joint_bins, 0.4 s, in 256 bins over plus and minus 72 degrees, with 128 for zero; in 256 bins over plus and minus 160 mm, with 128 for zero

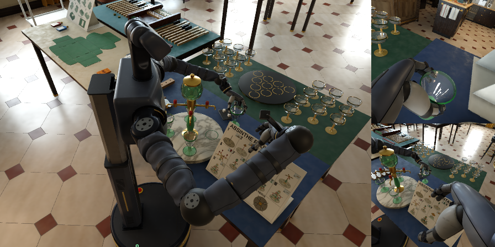R joints 103 69 -77 91 137 -92 -13, 430 -280 522, -42 27 -87, 54 84 0, 80, tips 15 -1 125, 24 94 125, 6 94 125, -10 41 66, -22 39 59. L joints 26 56 -41 81 119 -41 -11, 541 266 150, -12 -75 -65, -99 15 0, 55, tips 15 -10 124, 24 -82 126, 6 -79 125, -10 -42 56, -22 -42 51. Torso joints 775. Base. Camera 129 -869 1193, 7 71 -70, 100 -9 2

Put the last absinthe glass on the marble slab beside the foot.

128 128 128 128 128 128 128 214 128 128 128 128 128 128 128 128 128 128 128 128 128 128 128 122 135 128 138 138 102 105 107 128 128 128 128 128 128 128 128 128 128 128 128 128 128 128 128 128 128 128
